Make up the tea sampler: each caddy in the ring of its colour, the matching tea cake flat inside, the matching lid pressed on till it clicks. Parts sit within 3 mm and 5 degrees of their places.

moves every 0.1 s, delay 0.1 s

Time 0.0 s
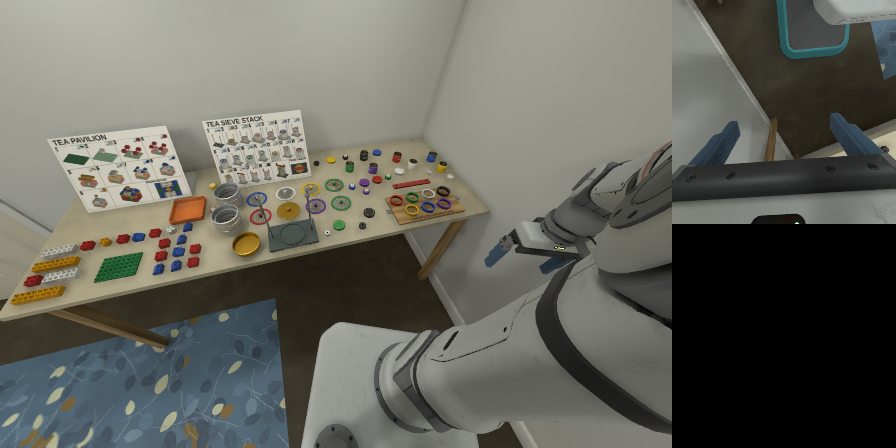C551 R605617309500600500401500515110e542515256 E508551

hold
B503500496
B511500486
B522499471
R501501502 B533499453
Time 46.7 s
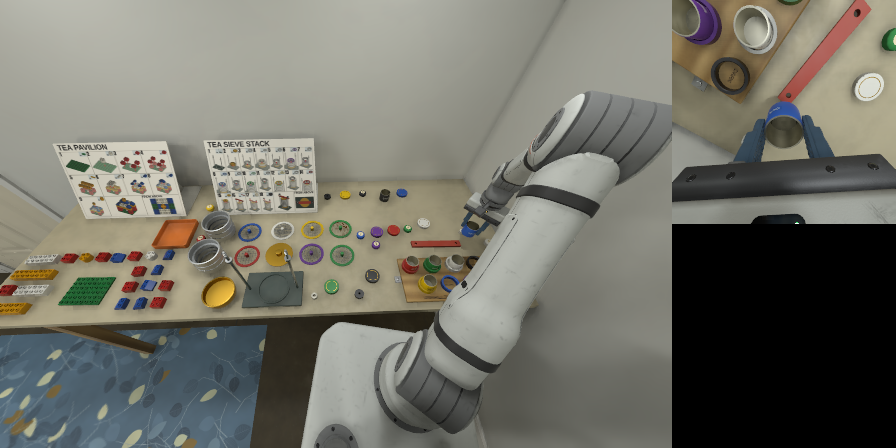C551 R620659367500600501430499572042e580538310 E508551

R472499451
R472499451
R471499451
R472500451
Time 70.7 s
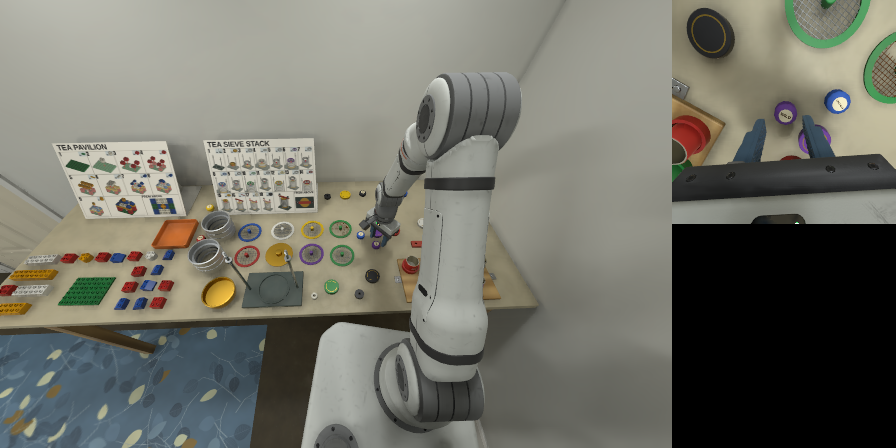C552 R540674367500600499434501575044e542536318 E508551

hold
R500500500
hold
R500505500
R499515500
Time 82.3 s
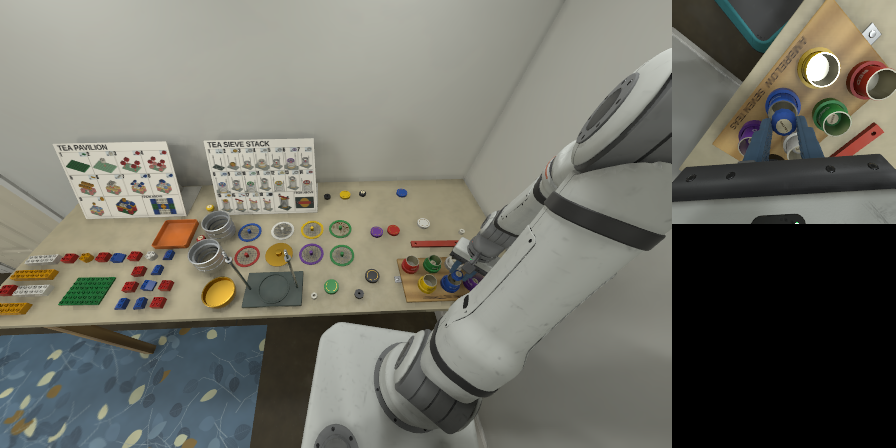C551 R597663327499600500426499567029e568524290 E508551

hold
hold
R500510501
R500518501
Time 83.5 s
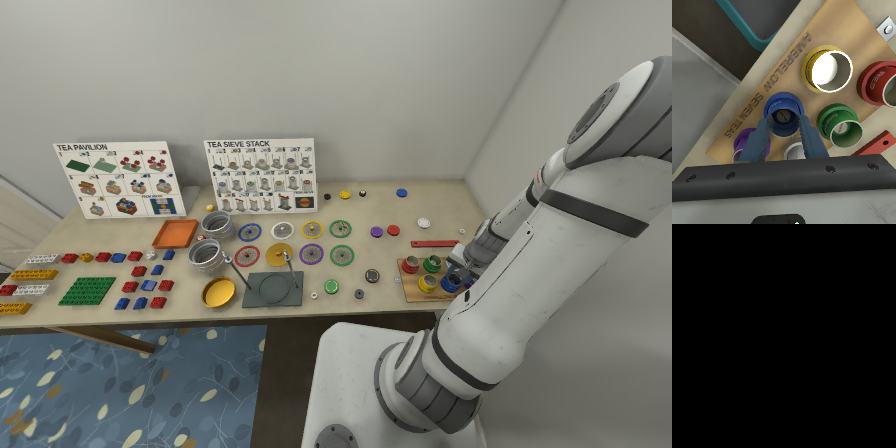C551 R597670327500600500426500567036e573527295 E508551

hold
R493495512500500500508
R485492526
R478493540
R474497546
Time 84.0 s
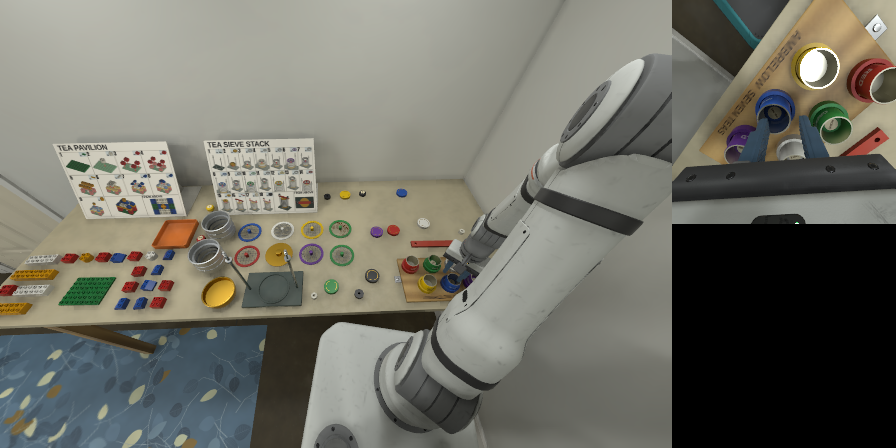C551 R595668331500600500426500567036e570527297 E508551

R472499549
R471500550
R471500550
R472501550
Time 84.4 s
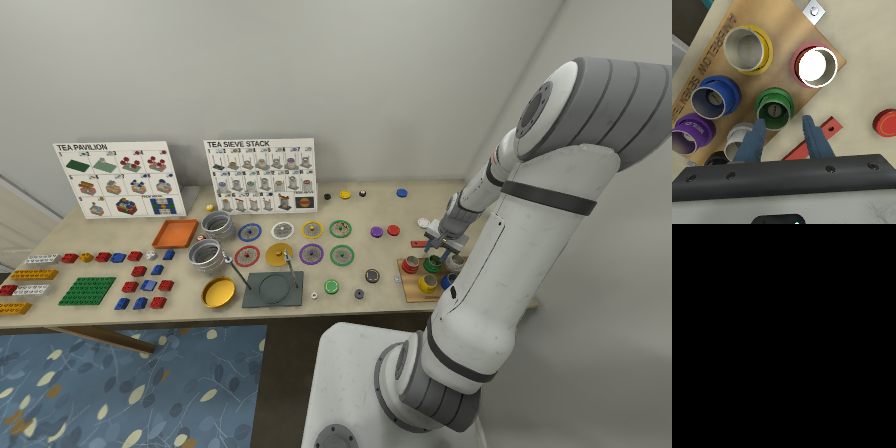C551 R584667350500600499426500567044e564530305 E508551

R472500550
R471500549501500500500
R471500549
R471500549
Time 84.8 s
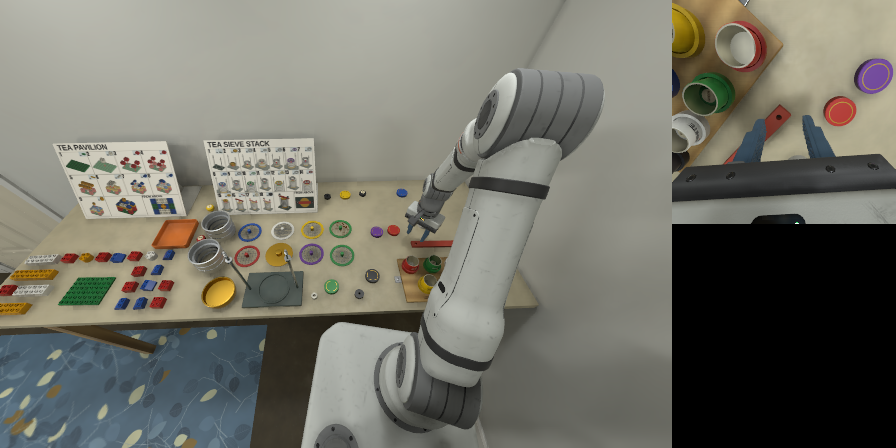C551 R572667370500600500426500567044e558535315 E508551

R472500550
R472500550
R472500550
R472500550
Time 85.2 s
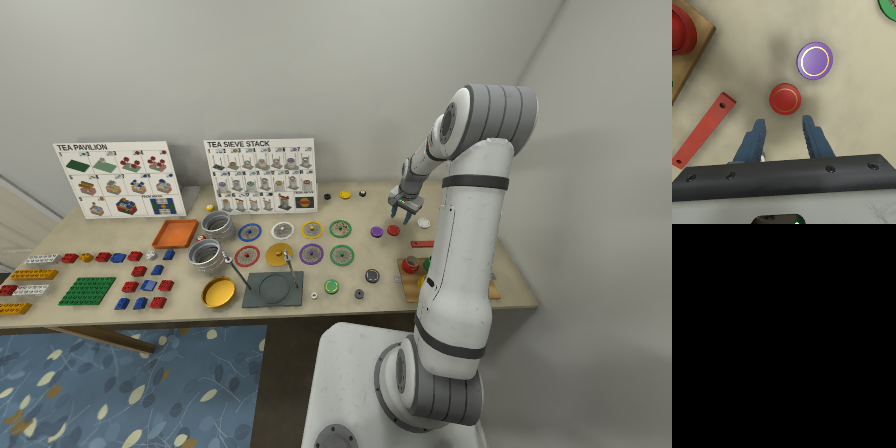C551 R561667390500600500426500567044e552543326 E508551

R471500549
R471500549
R471500549
R472500550
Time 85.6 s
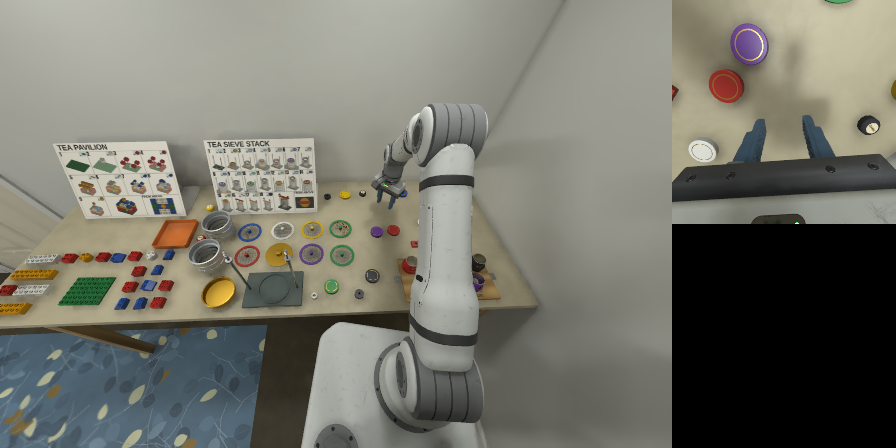C551 R549667410500600500426500567044e546553336 E508551

R472503550
R473506548
R475514542
R480519535
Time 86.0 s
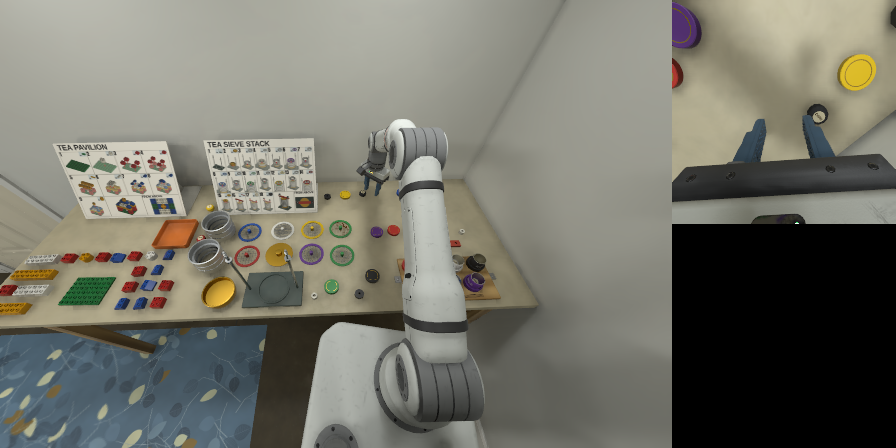C551 R538668429500600500426500567044e540569346 E508551

R488515521
hold
R500499501
hold
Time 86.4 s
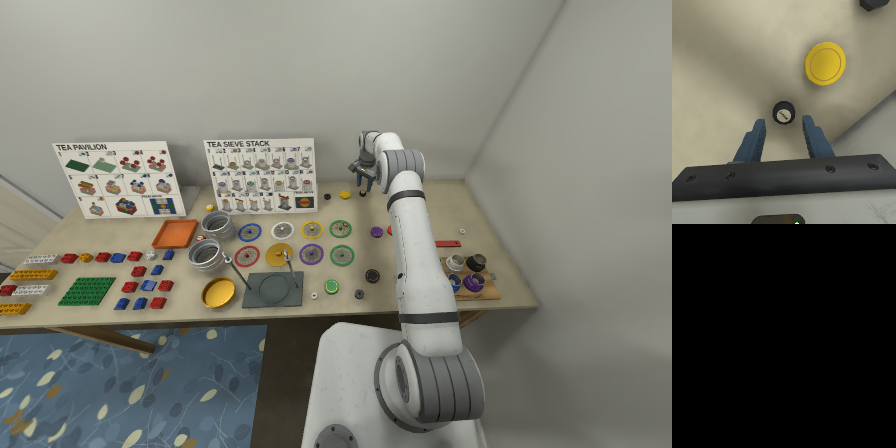C552 R533674439500600500426500567044e538583351 E508551

hold
R500510499
R499518499
R499521499
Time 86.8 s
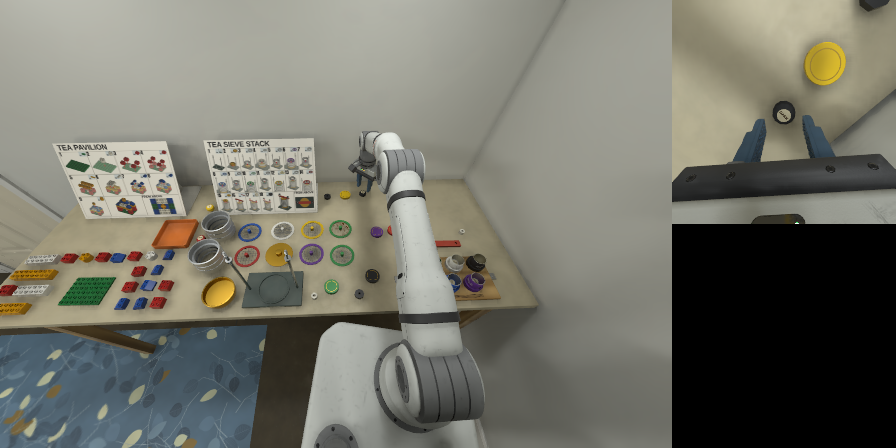C551 R533674439500600500426500567044e538583352 E508551

R499512500
R500505499
hold
hold
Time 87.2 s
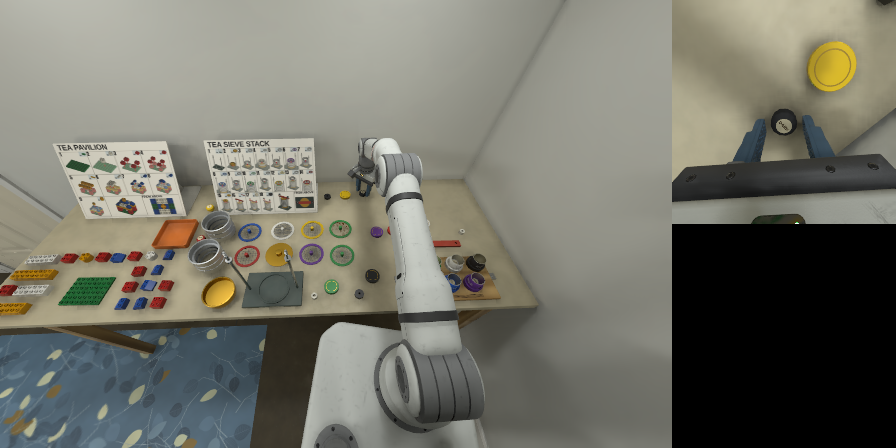C551 R532680439500600500426500567044e537587353 E508551

R500499500500500500476
hold
hold
hold
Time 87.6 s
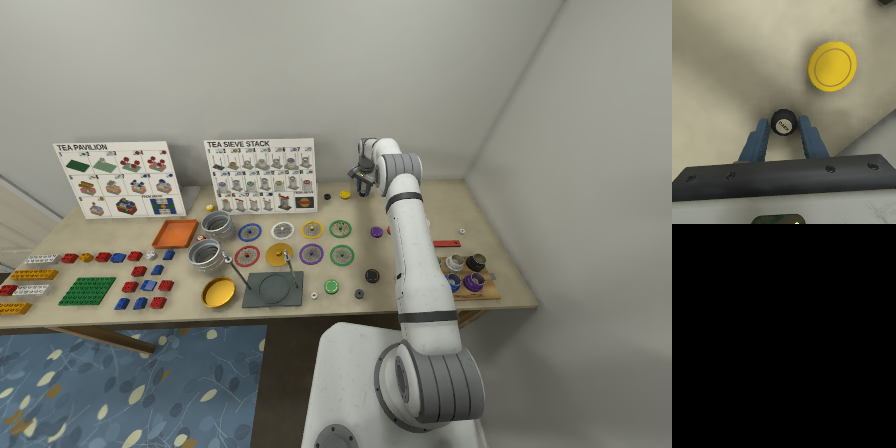C551 R532680439500600500426500567032e537587353 E508551

hold
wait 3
R500489500
R502477498
R509464491
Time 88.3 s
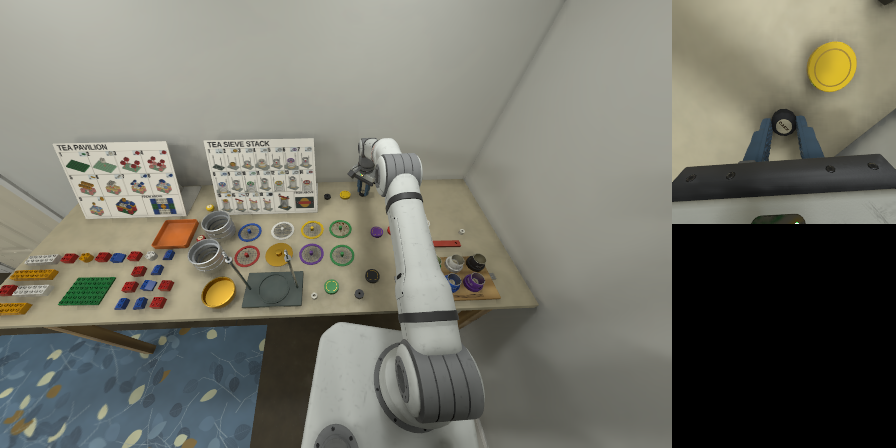C552 R532679439500600500426500567029e537586352 E508551

R518462482
R529468471
R536479464
R540489459
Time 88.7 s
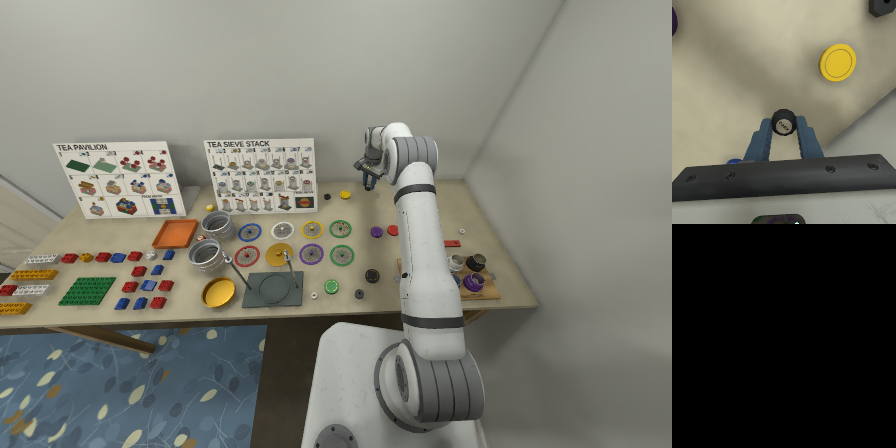C551 R539666433500600501426499567029e541571347 E508551

R541493459
R541496458
R541497459
R541499458
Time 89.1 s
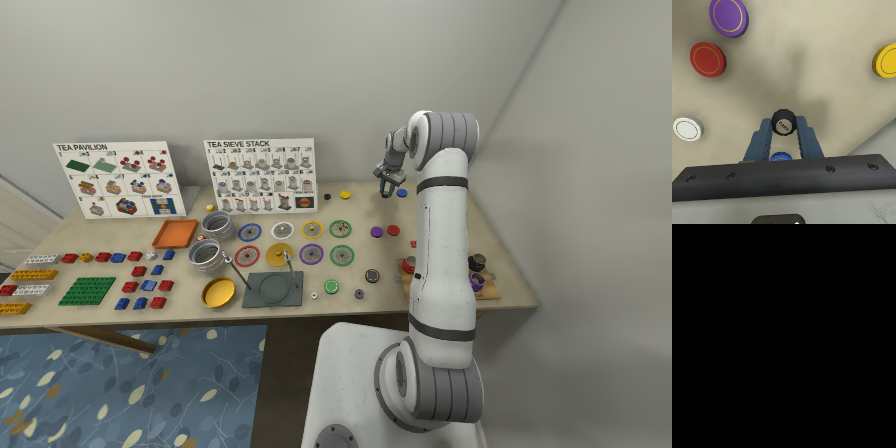C551 R555663416500600501426499567029e549555337 E508551

R541500459
R541500458
R541499459
R541499459
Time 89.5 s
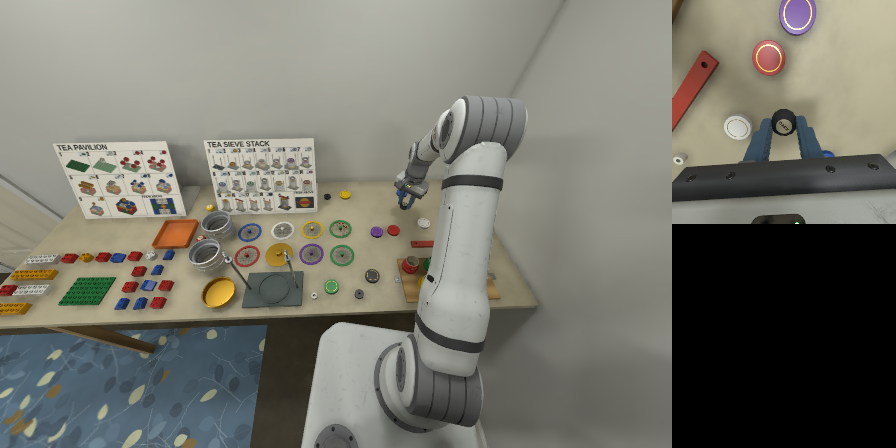C551 R571663400500600500426499567029e557546328 E508551

R541500459
R541500458
R541499458
R541499459
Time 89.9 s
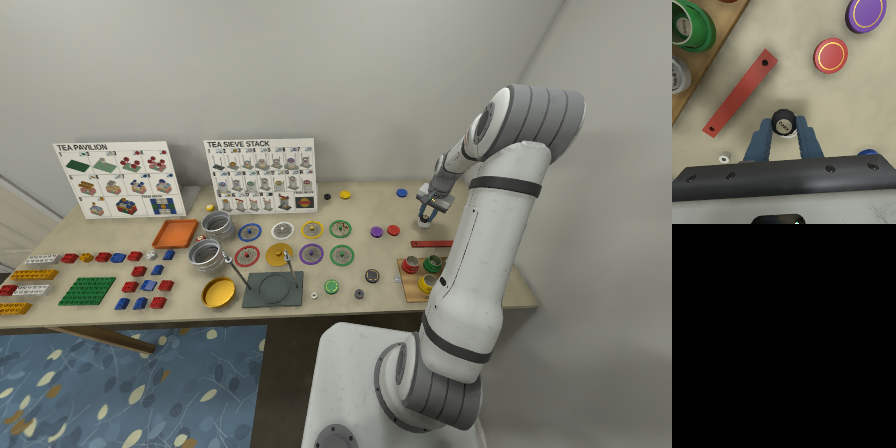C551 R588663383500600500426499567029e565540320 E508551

R541500459
R541500459
R541500458
R541500459
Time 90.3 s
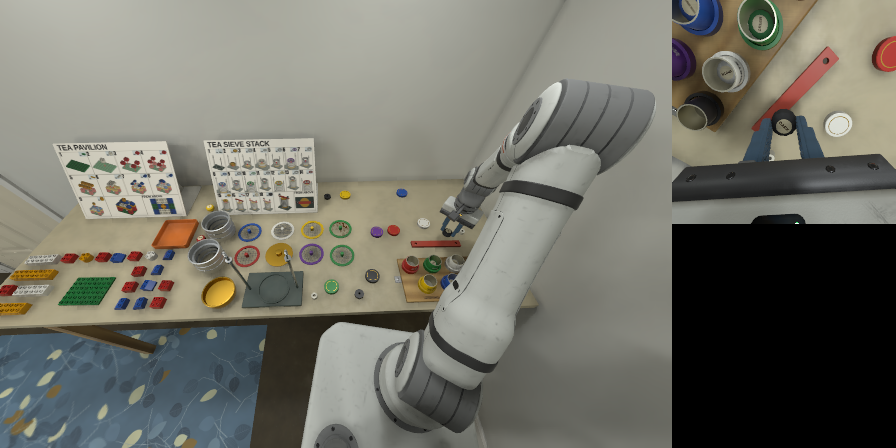C551 R604663367500600500426499567029e573536311 E508551

R541500460
R538500462
R533500467
R520500479
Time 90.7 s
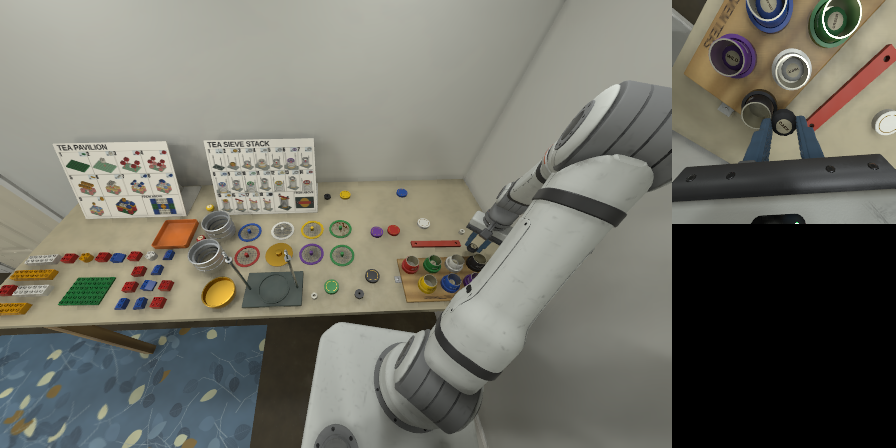C551 R620663351500600500426499567029e581535303 E508551

hold
hold
hold
hold
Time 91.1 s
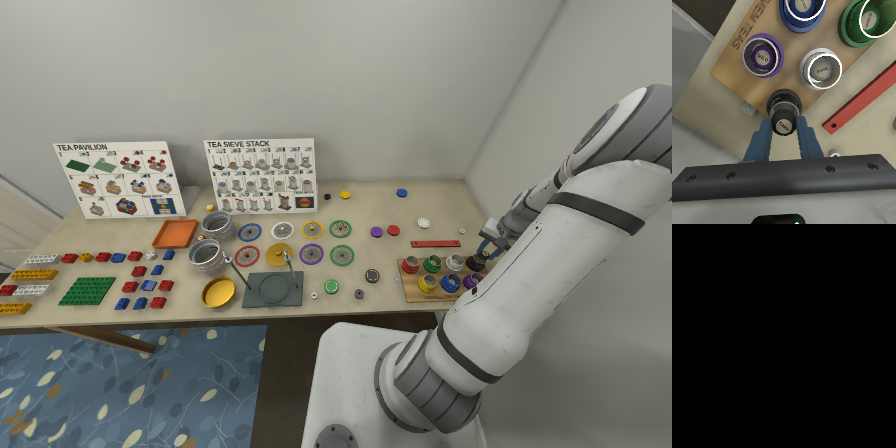C551 R626663345500600500426500567029e584534300 E508551

R501508501
R501517502
R501519501
R500513501
